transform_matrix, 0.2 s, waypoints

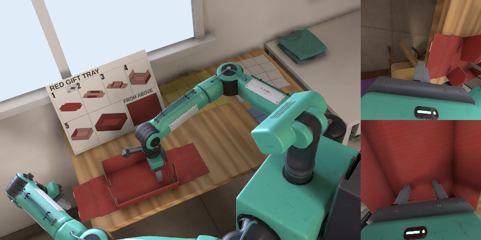R 571 49 775, 0 0 -100, 86 -51 0, 60. L 741 352 781, -24 -42 -87, -43 -76 48, 0. Base. Camera -171 663 2040, 47 -50 -72, -79 -61 -9
right matrix: 0.507 0.862 0.000 0.571 0.862 -0.507 0.000 0.049 0.000 0.000 -1.000 0.775; gripper: 0.060
left matrix: 0.868 -0.434 -0.241 0.741 -0.496 -0.760 -0.420 0.352 -0.001 0.484 -0.875 0.781; gripper: 0.000
base: 0.000 0.000 0.000

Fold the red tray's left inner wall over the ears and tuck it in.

right matrix: 0.507 0.862 -0.008 0.570 0.862 -0.507 0.000 0.049 -0.004 -0.007 -1.000 0.766
left matrix: 0.869 -0.432 -0.240 0.740 -0.494 -0.756 -0.429 0.348 0.004 0.492 -0.871 0.749
